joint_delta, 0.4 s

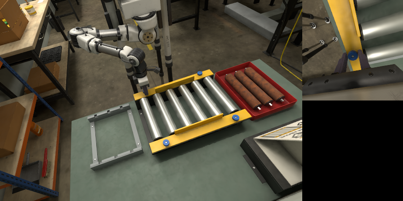R joints 98 101 -86 145 100 -83 139, 496 -112 111, 0 1 -100, 100 -3 0, 32. Torso joints 620. Base. Camera 1137 -170 768, -65 8 -76, 28 95 -15

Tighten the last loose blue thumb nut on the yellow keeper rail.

R507521549492552488496509
